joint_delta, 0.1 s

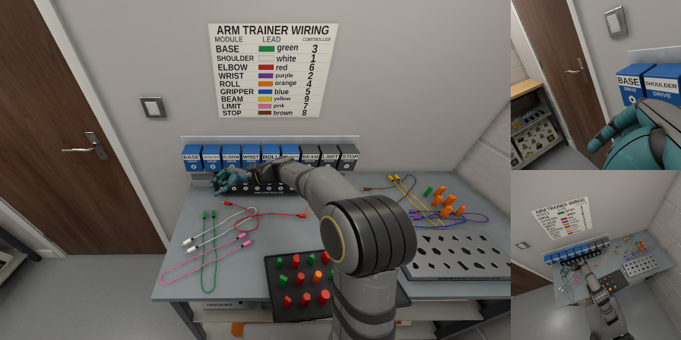R joints -10 18 1 102 79 62 -41, 457 277 239, -45 76 -47, 86 51 0, 14, tips 12 21 105, 13 58 105, 6 36 63. Torso joints 534. Base. Camera 25 158 667, 77 -1 -63, -1 -100 0

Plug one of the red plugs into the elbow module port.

R493502491493469474537501t500500500i500499500m500500500 B500500500
